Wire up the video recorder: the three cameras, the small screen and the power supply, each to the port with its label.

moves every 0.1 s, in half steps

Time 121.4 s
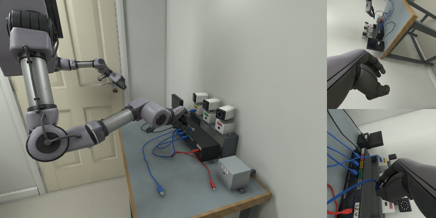C522 R528590426569570518506470595000t514538624i522560627m505543621r488543556l472540550e424567355 L420590591551581529436513576030t515475624i522431625m505431625r489460566l473462559e313539557

R523498579503466482500
R527498578503468482500
R532500572503470484500
R541504558504478489500
R546508540503488494500
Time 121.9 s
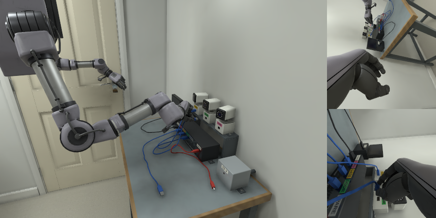C522 R536590446571559539476468592000t514538624i522560627m505542621r488543556l472540550e436570371 L420590591551581529436513576030t515475624i522431625m505431625r489460566l473462559e313539557

R543510523500496498500
R536510516
R521506506t508534484i498472487m500492495
Rt507526489i498476490m500496497r500500499l500501500
Rt506518494i498480492m500499499l500501499
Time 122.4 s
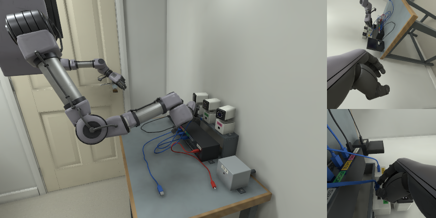C522 R544591450571558540474468591000t514537624i522560627m505542621r488543556l472540550e443568378 L420590591551581529436513576030t515475624i522431625m505431625r489460566l473462559e313539557

Rt505517495i498480493m500500499
Rt505518494l500499500
Rt505520493i498482493m500499500
hold
R502500502496500499500
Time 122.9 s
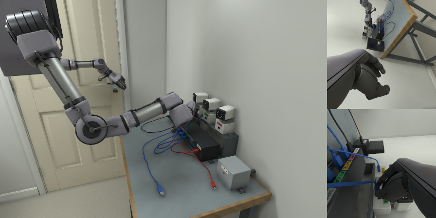C522 R544591449571558540474468591000t515535625i521559627m505543622r488543555l472540550e442568378 L420590591551581529436513576030t515475624i522431625m505431625r489460566l473462559e313539557

R506498503490500496500
R510496504489500496500
R510498502492500497500
R510500502496500497500
R510500504
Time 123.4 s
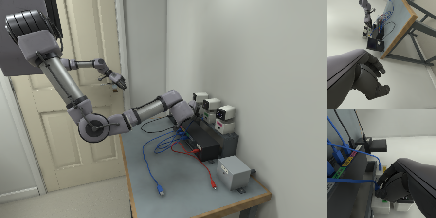C522 R546591450573559536474475593000t515535625i521559627m505543622r488543555l472540550e444568381 L420590591551581529436513576030t515475624i522431625m505431625r489460566l473462559e313539557

R508498501
R504498499
hold
R499502506
R501502508
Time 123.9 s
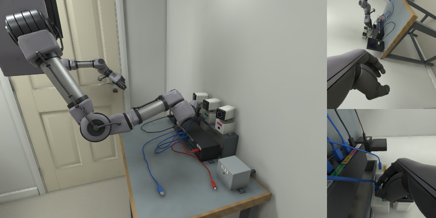C522 R547591450573558536474475593000t515535625i521559627m505543622r488543555l472540550e444568382 L420590591551581529436513576030t515475624i522431625m505431625r489460566l473462559e313539557

R504500503
R504498499
Rt504524491i498480492m500498498r500500501
Rt504520493i498482493m500499499
Rt504524491i498480492m500498499
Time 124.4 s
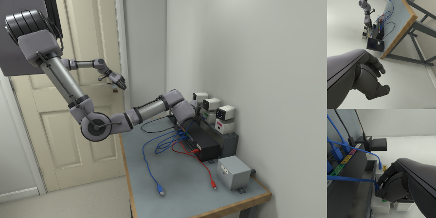C522 R547591450573559536474475593000t515536625i521559627m505543621r488543556l472540550e445568382 L420590591551581529436513576030t515475624i522431625m505431625r489460566l473462559e313539557

Rt505527489i498478491m500496498
R504498501t506533485i498475489m500494496
R508498501498498502500t507536483i498473488m500492495
R510498504t507539480i498471486m500491494
R509498506500498502500
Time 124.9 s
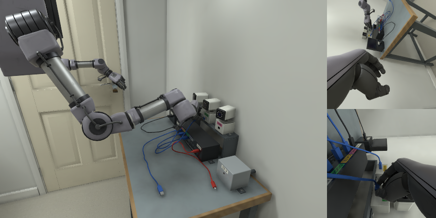C522 R548591450572560536473476593000t515537625i521559627m505542621r488543556l472540550e446567383 L420590591551581529436513576030t515475624i522431625m505431625r489460566l473462559e313539557

R509500506m500492494
R511500504
R511500504
R514498502
R516494503
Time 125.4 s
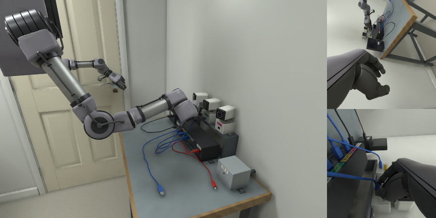C522 R549591451571560537473476593000t515537625i521560627m505541621r488543556l472540550e447567384 L420591591551581529436513576030t515475624i522431625m505431625r489460566l473462559e313539557

R517494505
R517494507t507537481
R519496507
R519498507
Rt505539478i498473488
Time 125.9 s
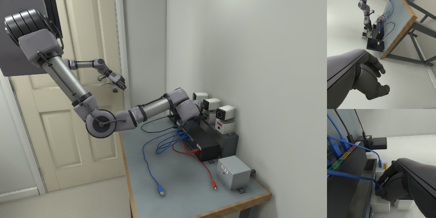C522 R550591451571561537473476593000t515537625i522560627m505541620r488543556l472540550e449566385 L420591591551581529436513576030t515475624i522431625m505431625r489460566l473462559e313539557

hold
hold
hold
R503500505t506537480
R498502502
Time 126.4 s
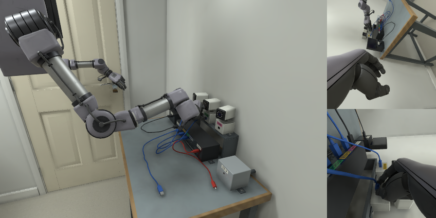C522 R550591451571560537473476593000t515539624i522561627m505541620r488543556l472540550e449566384 L420591591551581529436513576030t515475624i522431625m505431625r489460566l473462559e313539557

R496504501
R496504501t504529487i498478492m500494496
R498502502t501510497i499492498m500498499
R500502502t500499500i500500499m500501500
R502504502i500501500
R500500500m500501500
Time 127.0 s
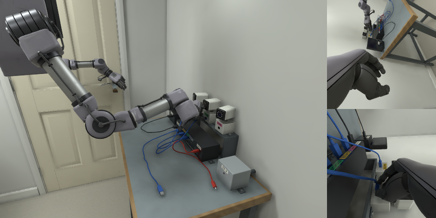C522 R550591451571560537473476593001t515536625i522562627m505542621r488543556l472540550e448566384 L420590591551581529436513576030t515475624i522431625m505431625r489460566l473462559e313539557

R489486494t500500499i500501500m500501500
R472472485t500498499i500502499m500503500
R446466473t500495500i500504499m500511502r500499503l500499503
R425468461500504500500t499492501i500505499m500518504r500498506l500499504
R420484448500516500500t500490501i501505499m500520504r500497507l500499506
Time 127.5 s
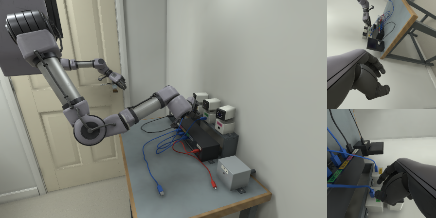C522 R542586447571560536473476593010t515533624i522566627m505549622r488542558l472539552e440568373 L420590591551581529436513576030t515475624i522431625m505431625r489460566l473462559e313539557

R429500441498528500500t500494500i500502499m500514502r500498506l500499505
R444512438498536500500r500499504l500499504
R459518442500538500500m500503501l500499503
R467522444500540500500
R469524442498542500500r500500501
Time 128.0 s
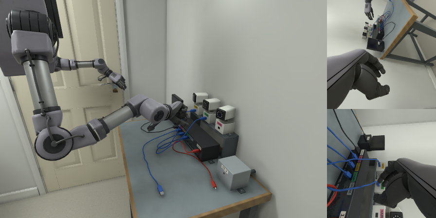C522 R526588430578561512503477597027t515526624i522568625m505567625r489540565l473537559e419572362 L420590591551581529436513576030t515475624i522431625m505431625r489460566l473462559e313539557

R467524442496542499500
R467524442496540499500
R469524442498540500500
R469524442498542500500
R471524444496542499500
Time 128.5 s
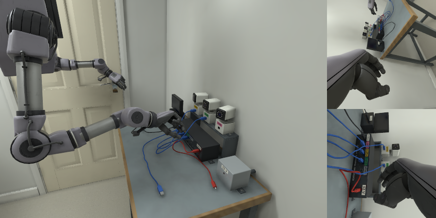C522 R519593415578561486534478592028t515525624i522568625m505568626r489540566l473537559e401574364 L420590591551581529436513576030t515475624i522431625m505431625r489460566l473462559e313539557

R471524444496540501500
R469526442498540502500
R470524440498542500500
R469524442498542500500
R471522442496540499500
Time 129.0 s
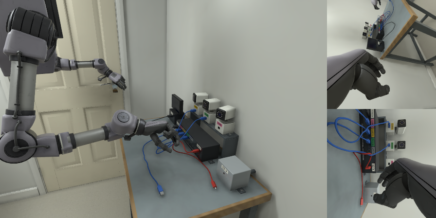C522 R510599399567561458564480574028t515525624i522568625m505568626r489540566l473537559e392573363 L420590591551581529436513576030t515475624i522431625m505431625r489460566l473462559e313539557

R472522440496542499500
R472522440498540500500
R473524443498540502500
R473524443498540502500
R473528445498538502500
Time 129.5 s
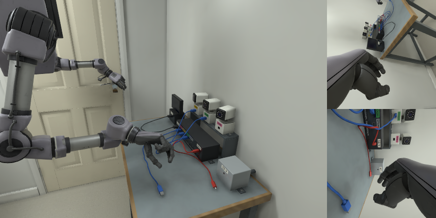C522 R501605381545560434588482543028t515525624i522568625m505568626r489540566l473537559e388573363 L420590591551581529436513576030t515475624i522431625m505431625r489460566l473462559e313539557

R476532451498532500500
R485536467498522500500
R494536487
R498522498500504502500
R500508500
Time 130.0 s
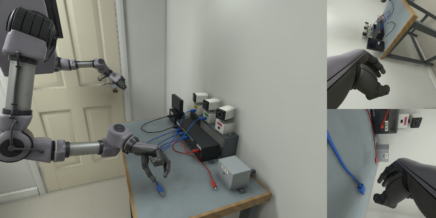C522 R497613373534559427594482529028t515525624i522568625m505568626r489540566l473537559e388573364 L420590591551581529436513576030t515475624i522431625m505431625r489460566l473462559e313539557

hold
hold
R500522500
R500540498
R500546498
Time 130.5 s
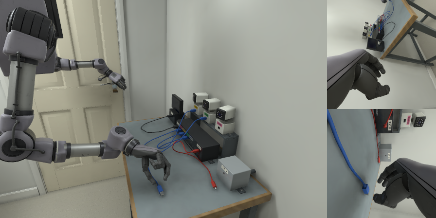C522 R497616373533560427594483528028t515525624i522568625m505568626r489540566l473537559e389574365 L420590591551581529436513576030t515475624i522431625m505431625r489460566l473462559e313539557

R500538500
R500528500
R498520500t500502500i500498500m500498500
R500512500t500505500i499495500m500494500
R500506500t500505500i499495500
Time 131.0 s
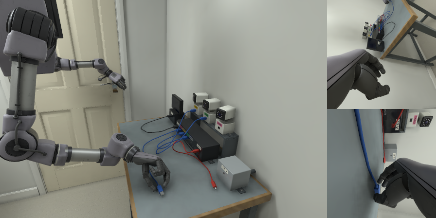C522 R497624373533560427594483528024t515527624i522566626m505565626r489540566l473537559e390574367 L420590591551581529436513576030t515475624i522431625m505431625r489460566l473462559e313539557

Rt500505500i499494500m500494500
R500502500t500505500i499494500m500494500
Rt501505500i499494500m500494500
Rt500505500i499493500m500494500
Rt500500499i499492499m500499499
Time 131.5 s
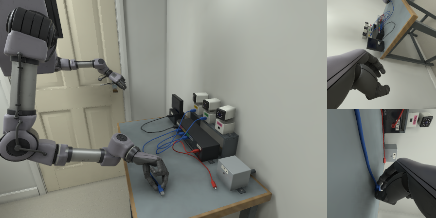C522 R498624373533560427594482528010t515533625i522559627m505557626r489540566l473537559e390574367 L420590591551581529436513576030t515475624i522431625m505431625r489460566l473462559e313539557

Rt502514495i499491496m500493496r500500499l500500499
R498502498t504529488i499485493m500487492r500500497l500500498
Rt506538481i498479490m500483491l500500497
R498500500i498477489m500489494r500500497
Rt506532484i498475489m500492496r500500497l500500498
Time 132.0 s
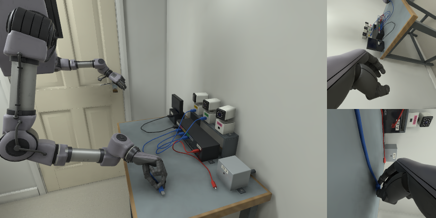C522 R497624373533560427594483528000t514539623i522561626m505545620r489540563l473537556e390574367 L420590591551581529436513576030t515475624i522431625m505431625r489460566l473462559e313539557

Rt506529486m500494497r500500497l500500498
Rt505522491i498479492m500497499r500500497l500500498
R500496500r500501497l500501498
R500474500r500501497l500501498
R502448500500498500500t505524490i498477491m500496498l500501498
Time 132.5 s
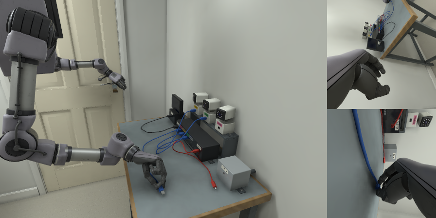C522 R497623373533560427594483528000t514538623i522561627m505545621r488541558l473538553e389574366 L420590591551581529436513576030t515475624i522431625m505431625r489460566l473462559e313539557

R506428503500496500500
R511424508502492500500r500501499l500501499
R525434518506480503500
R537452531510470504500
R543468536511464506500t505526489m500496498r500501499l500501499
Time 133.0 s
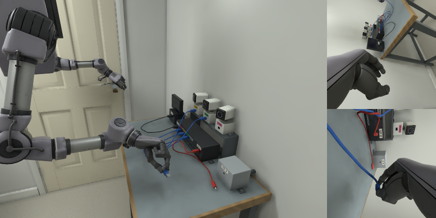C522 R502606377541563434590483540000t514538624i522560627m505545621r488542556l472539552e391572360 L420590591551581529436513576030t515475624i522431625m505431625r489460566l473462559e313539557

R544478538513464506500t505525490
R545484536513464506500t505526489i498477491
R545484536513464504500t506529486i498475489m500494496
R545484536511462504500t507533484i498473488m500492495
R545484536511462504500t507534482i498472487
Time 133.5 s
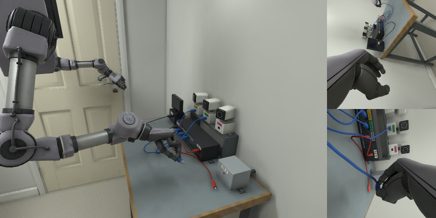C522 R514602388556572458573482565000t514538624i522560627m505544621r488543556l472540551e401568352 L420590591551581529436513576030t515475624i522431625m505431625r489460566l473462559e313539557

R545484536512462502500t507535482i498471487m500491495
R543484536512462502500
R539484535510462500500
R540484537509462497500i498470486m500491494
R538486537507462497500
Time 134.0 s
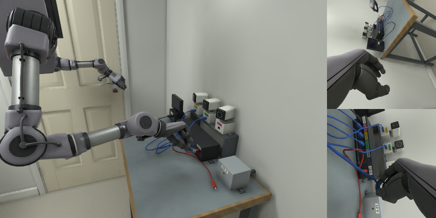C522 R526598398565574485548476585000t514538624i522560627m505543621r488543556l472540551e413564346 L420590591551581529436513576030t515475624i522431625m505431625r489460566l473462559e313539557

R534486536505462495500
R533484534505462493500
R529486533506462491500
R529486533504462489500
R525486533502464488500
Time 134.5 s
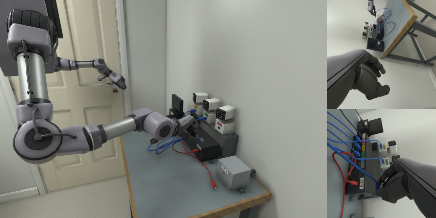C522 R535594408572569511515470594000t514538624i522560627m505543621r488543556l472540551e426558343 L420590591551581529436513576030t515475624i522431625m505431625r489460566l473462559e313539557

R523486534502464488500
R525486533502464486500
R531488534502464486500
R537490535502466488500
R543496534503474492500
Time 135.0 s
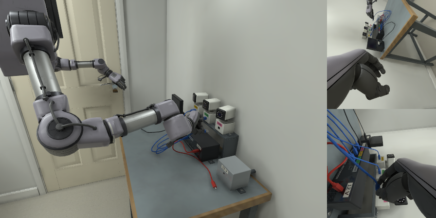C522 R542590418572560534482469593000t514538624i522560627m505543621r488543556l472540551e440555347 L420590591551581529436513576030t515475624i522431625m505431625r489460566l473462559e313539557

R548502528503484494500
R543508521500492498500t508532485i498470487m500492495
R534508516t507525490i498474490m500496498r500501500
R519506507
Rt505518494i498478492m500499500
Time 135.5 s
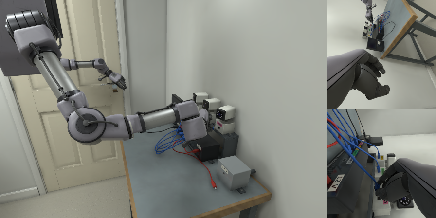C522 R552591423571558540474468591000t515537624i522560627m505543621r488543555l472540551e449557360 L420590591551581529436513576030t515475624i522431625m505431625r489460566l473462559e313539557

Rt505517494i498480492m500500499
hold
R502500500
R506498501496502501500
R512496500494502501500
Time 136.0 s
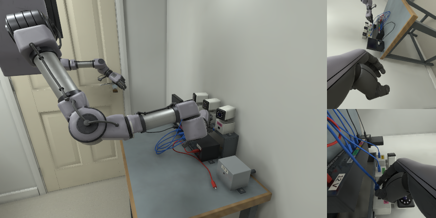C522 R552592423571559539475469592001t515536625i521559627m505544621r488544555l472540551e450557360 L420590591551581529436513576030t515475624i522431625m505431625r489460566l473462559e313539557

R514496502494502501500
R514500502
R511500504498502500500
R508500501
R504500499
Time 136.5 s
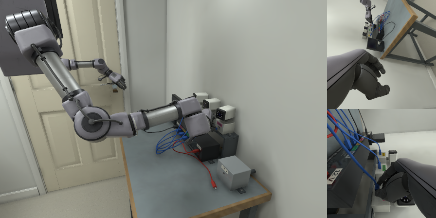C522 R556591423571560536476472593001t515536625i521559627m505544621r488544556l472540551e452557363 L420590591551581529436513576030t515475624i522431625m505431625r489460566l473462559e313539557

R503500496
R502500502
R501500506
R503500507
R504498499
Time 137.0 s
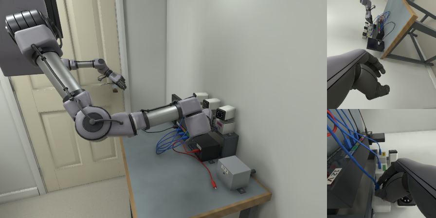C522 R556591424571560536476472593001t515536625i521559627m505544621r488544555l472540551e452557364 L420590591551581529436513576030t515475624i522431625m505431625r489460566l473462559e313539557

hold
hold
R502500500
hold
Rt504522492i498479492m500498500
